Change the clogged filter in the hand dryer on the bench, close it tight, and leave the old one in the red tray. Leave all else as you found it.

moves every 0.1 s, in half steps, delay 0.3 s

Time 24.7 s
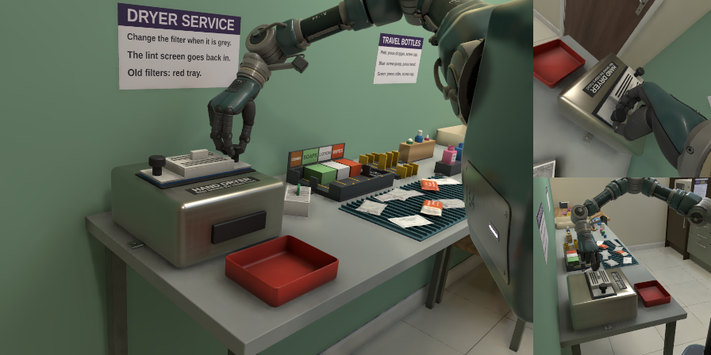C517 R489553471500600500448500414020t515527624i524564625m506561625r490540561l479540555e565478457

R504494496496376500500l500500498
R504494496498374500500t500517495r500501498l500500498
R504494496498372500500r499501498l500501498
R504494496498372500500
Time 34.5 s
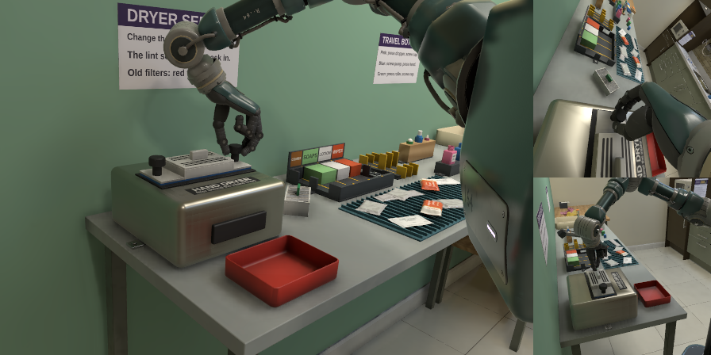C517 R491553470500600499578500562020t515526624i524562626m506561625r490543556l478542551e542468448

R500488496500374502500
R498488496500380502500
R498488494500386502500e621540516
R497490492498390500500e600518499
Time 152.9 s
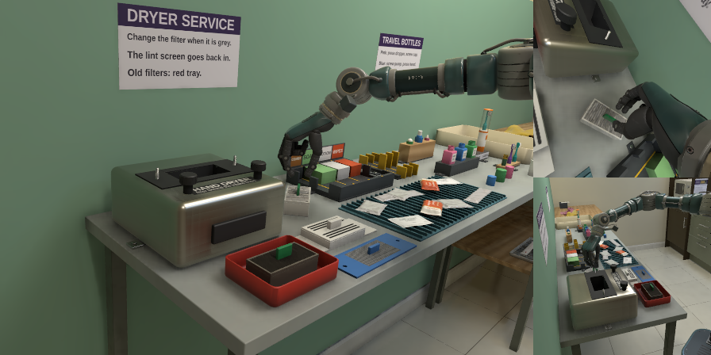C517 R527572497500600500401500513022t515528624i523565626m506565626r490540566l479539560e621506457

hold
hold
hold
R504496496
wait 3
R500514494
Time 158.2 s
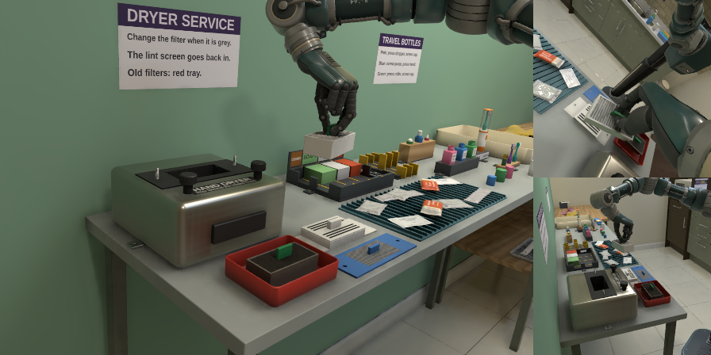C517 R533537457500600500592500461001t515537624i524553626m507553625r490543556l478541551e584476445

R432500496498404500500
R430500497498404500500
R429500495498404500500
R429500495498404502500e492504497
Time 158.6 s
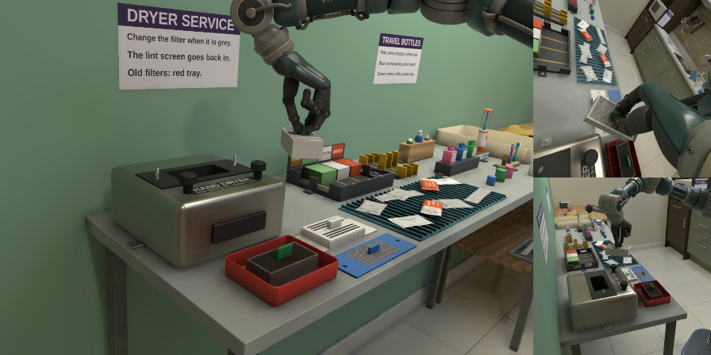C517 R517538457501600500594499535001t516537624i524553626m507553624r490543556l478541551e573475439

R430498497498404502500e503512508
R430500497498404502500e509522515
R430500497498404502500e513528521
R429500495498404502500e518532525
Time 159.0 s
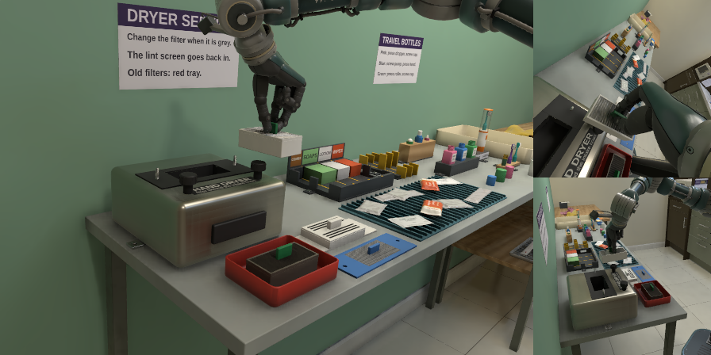C517 R504538457501600500558500581001t516537624i524553626m507553624r490543556l478541551e570475437

R430498497498404502500e520540529
R432500496498406502500
R438500498498412502500
R444502498498420502500
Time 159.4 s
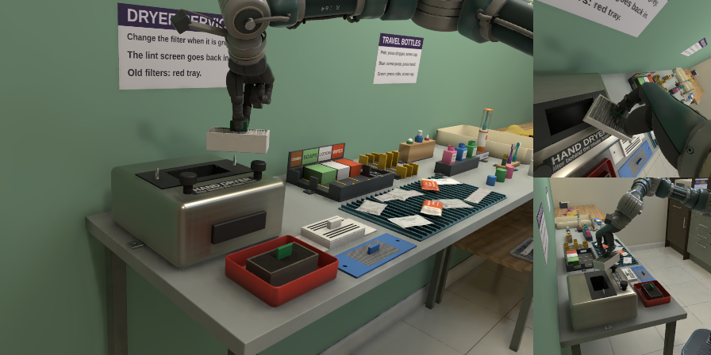C517 R488538457501600500487500599001t516537624i524553626m507553624r490543556l478541551e573480441

R454514497498434502500
R468528498498452502500
R484540497498472502500
R494536498498486504500
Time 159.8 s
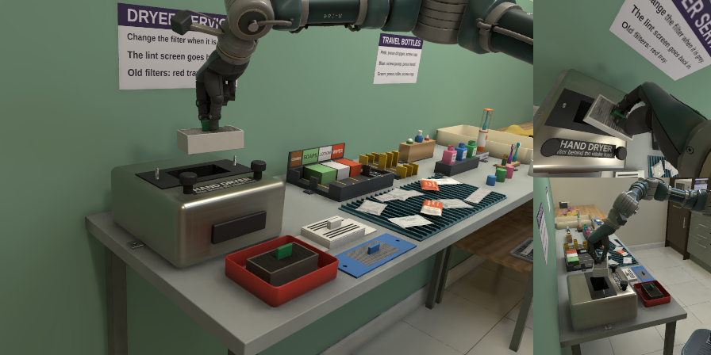C517 R477540457501600501439500580001t516537624i524553626m507553624r490543556l478541551e575485444

R500522498
hold
hold
hold
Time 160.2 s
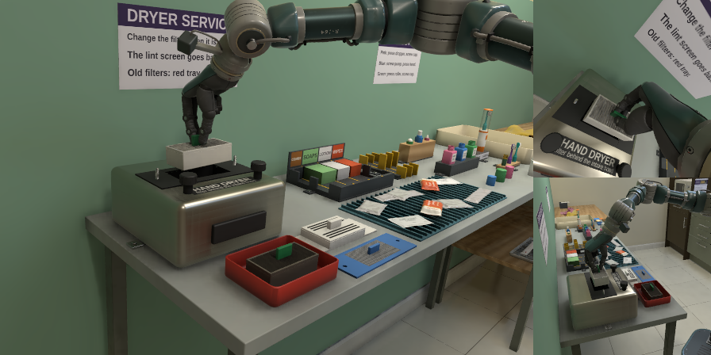C517 R475546457500600500432500573001t516537624i524553626m507553624r490543556l478541551e575489445

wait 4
R506504496510502505500
R508508493519502511500t504518493m499493497
R507508489521502511500
R503504490516500507500
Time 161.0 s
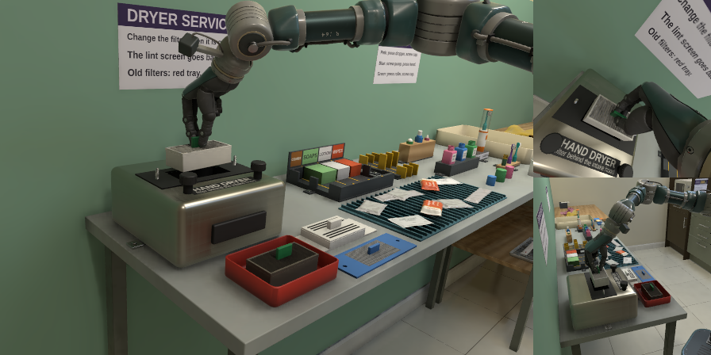C517 R475546457499600500432499574001t516537624i524553626m507553624r490543556l478541551e575489445

R501508492510500503500
R502510494
R501508492
R501502488
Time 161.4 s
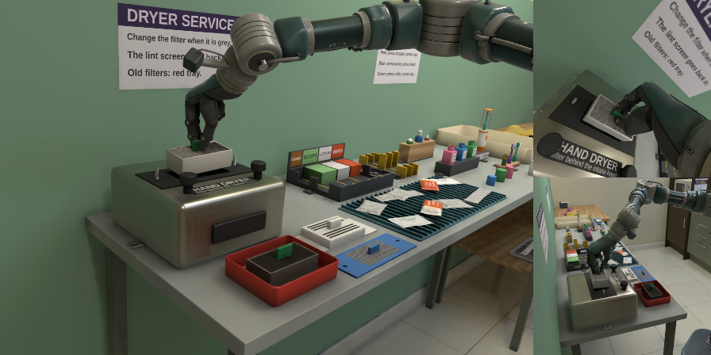C517 R475548456494599513434486573001t516537624i524553626m507553625r490543556l478541551e576489446

R501500488
R501500492498500500500
R502506498492500499500
R502510502488500499500
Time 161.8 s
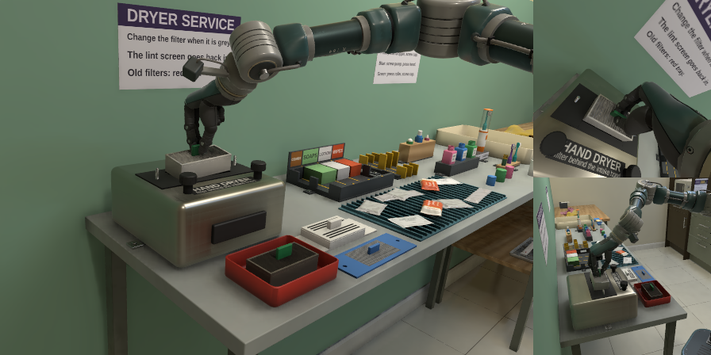C517 R475550455493599514434485574001t516537624i524553626m507553625r490543556l478541551e576489445

R502514502488500497500
R502516504488500497500
R500514506488500497500
R502518506488500497500
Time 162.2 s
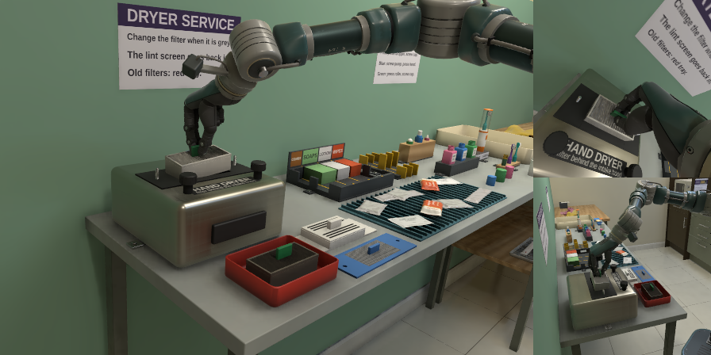C517 R475551455494599509434489574001t516538624i524553626m507554625r490543556l478541551e576490446

R502520504492500499500
R502518500
R502512498
hold
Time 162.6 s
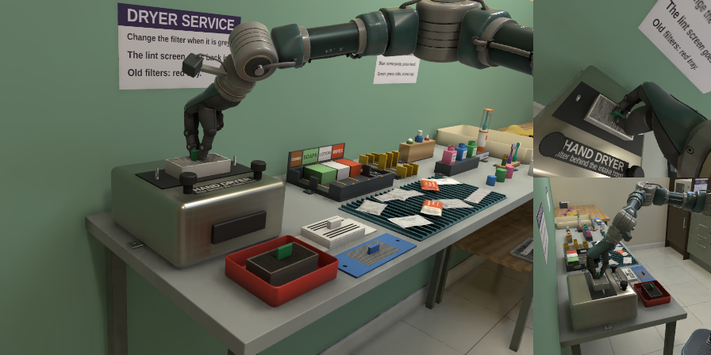C517 R475554457496600500434497575001t516538624i524553626m507554625r490543556l478541551e576492446

hold
hold
Rt502509497i499495498m499496498
Rt500501500i500499500m500499500
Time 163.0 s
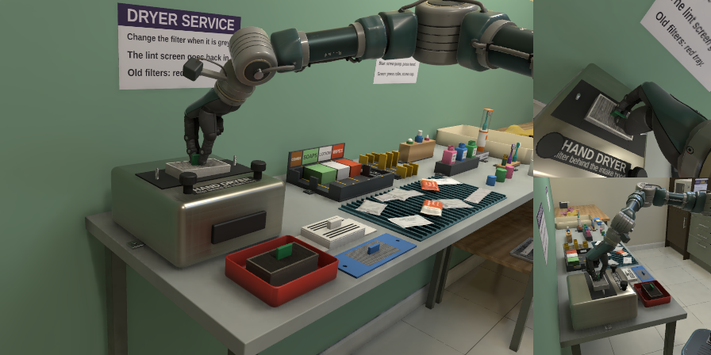C517 R475555457495600500434497575001t516537624i524553626m507554625r490543556l478541551e576492446

Rt500499500i500501500m500501500
Rt500498500i500502500m500502500
Rt501498500i500503500m500502500
Rt501497500i500503500m500503500
Rt501494500i500509500m500505500r500498504l500499501
Rt500493500i500509499m500505500r500499503l501498505
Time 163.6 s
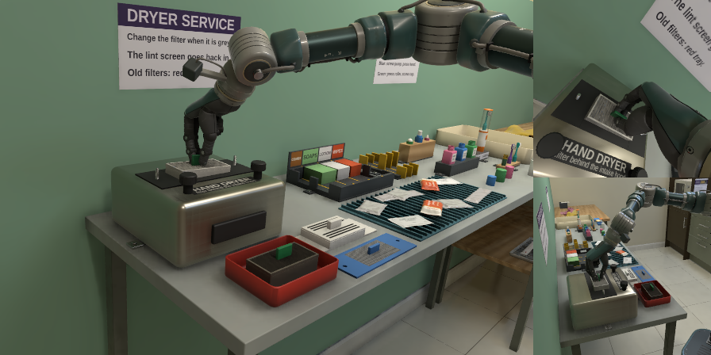C517 R475555457495600500434497575005t515536624i524555626m507556625r490543556l478541551e576492446

Rt500493501i500509499r500498507l500499504
Rt500494501r500500504l500499503
R504494498t500495501i500499500r500500504l500500502
R504484498500498498500t500495501i500497501r500500502
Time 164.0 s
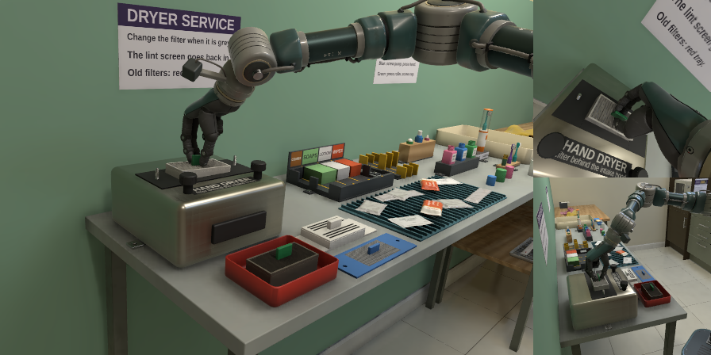C517 R475555457496600500434497575016t515531624i523564625m507561625r490541561l478540555e576492446

R502476498502498496500t500498501r500500502l501500502
R500472500502498494500t500504500
R500478498502498494500t500505500r500500502l500500502
R500488498500498496500t500505500r500499501l500500502
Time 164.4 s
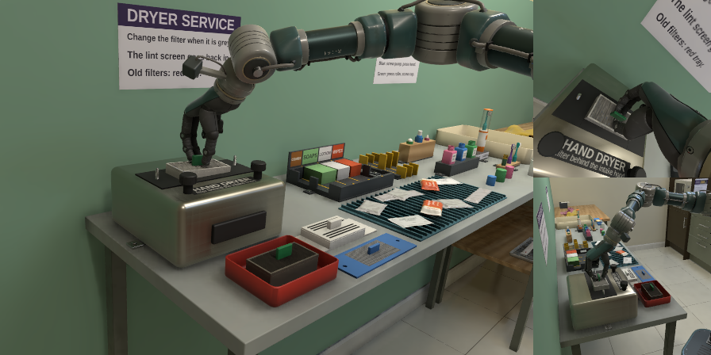C517 R475553457498600500433498574020t515527625i523562626m507561625r490541564l479540557e576492446

Rr500499501
Rr500499501
hold
Rt500504500i500497500m500497500
